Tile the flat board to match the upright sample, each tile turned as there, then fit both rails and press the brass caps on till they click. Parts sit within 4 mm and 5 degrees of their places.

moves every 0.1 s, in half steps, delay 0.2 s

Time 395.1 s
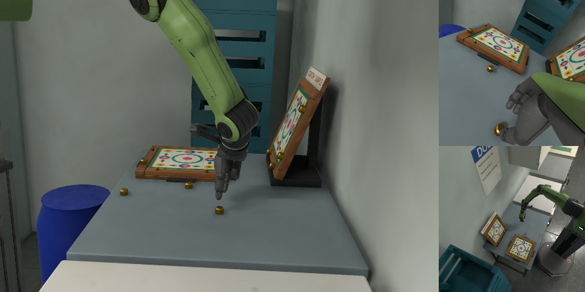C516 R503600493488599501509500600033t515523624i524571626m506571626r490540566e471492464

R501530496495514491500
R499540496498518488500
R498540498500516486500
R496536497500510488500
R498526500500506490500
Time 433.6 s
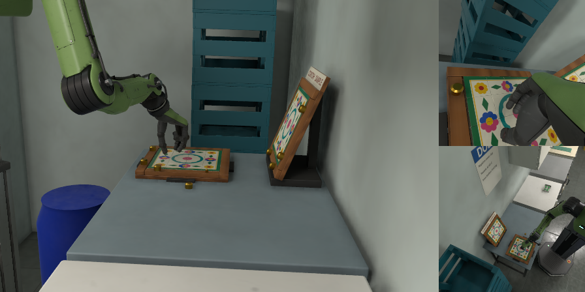C516 R467600574498600501573501568033t515523624i524570625m507571626r490541566e430542485

B500500426
B500500429
B500500437
B500500448
B500500463
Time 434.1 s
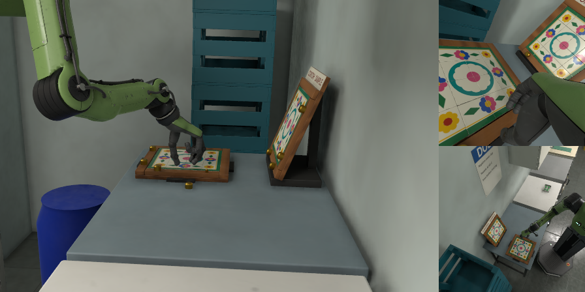C516 R479600545498600501588501548033t515523624i524570625m507571626r490541566e422542468

B500500480
R501500502
R499500504
hold
hold
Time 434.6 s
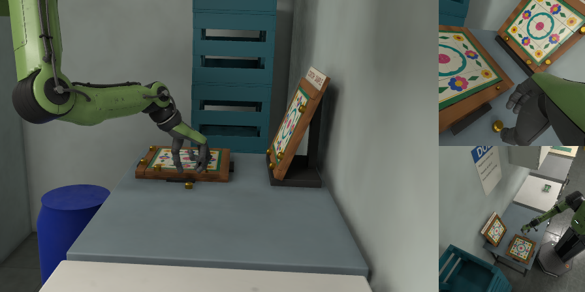C516 R482600531499600502593501537033t515523624i524570625m507571626r490541566e417542461

hold
R499512498498494499500
R498528499497488497500
R498540499497488497500
R498542499500494500500
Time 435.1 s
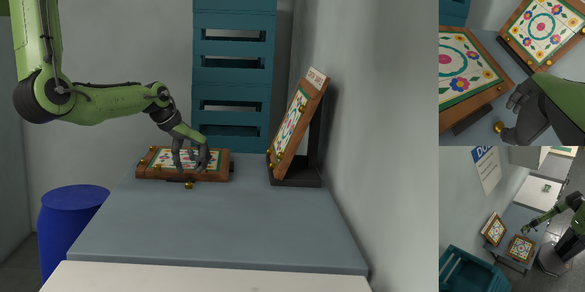C516 R482601532499600501592501539033t515523624i524570625m507571626r490541566e417543462

R500536500
R500524500
R500512500500498500500
hold
hold
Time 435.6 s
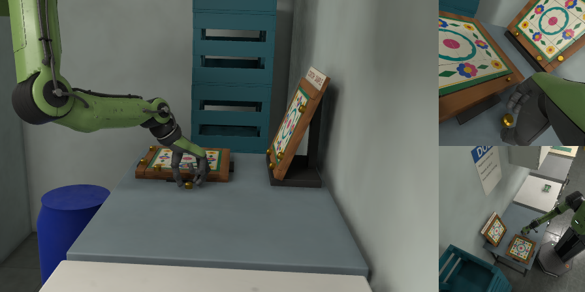C516 R482610532499600500590501544033t515523624i524570625m507571626r490541566e415544464

hold
Rt500504500i500496500m500494499
hold
Rm500494500
Rt500503500i500496500m500495500
Rt500503500i500496500m500496500
